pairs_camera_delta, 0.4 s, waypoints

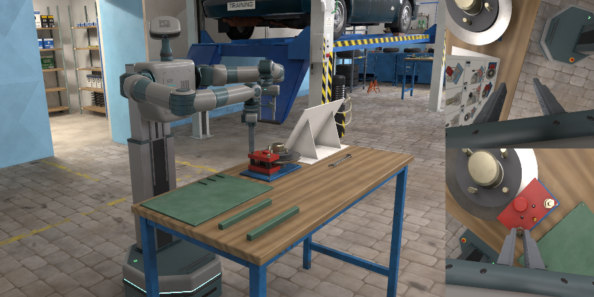R 132 0 1898, 3 96 27, -10 27 -96, 16. L 226 -159 2178, 3 96 26, -95 -5 31, 60. Base. Camera 621, -3 -96 -27

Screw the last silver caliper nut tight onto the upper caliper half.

R: position x=+1 y=+5 z=+1 rotation rx=+0.1 ry=+5.3 rz=+1.5 grip=-8 | L: position x=+0 y=+0 z=+0 | base forward=+0 left=+0 turn_left=+0.0
